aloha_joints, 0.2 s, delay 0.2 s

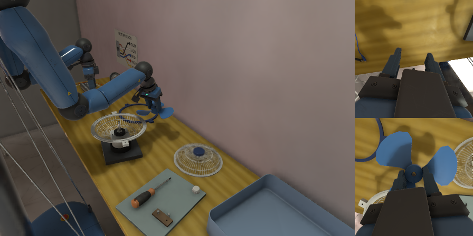R joints -12 12 95 5 -85 -14, 571 -88 197, 34 16 -93, 45 -89 1, 39. L joints 4 -8 124 0 -112 -26, 385 239 217, 8 0 -100, -37 -93 -3, 55. Torso joints 831. Base. Camera 43 -947 718, 53 68 -50, 80 -59 5
[0.076, -0.136, 2.171, 0.002, -1.958, -0.458, 0.59, -0.217, 0.204, 1.661, 0.088, -1.486, -0.239, 0.42, 0.831, 0.000, 0.000, 0.000]

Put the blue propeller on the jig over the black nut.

[0.076, -0.137, 2.172, 0.002, -1.958, -0.457, 0.59, -0.282, -0.037, 2.009, 0.127, -1.609, -0.328, 0.37, 0.831, 0.000, 0.000, 0.000]
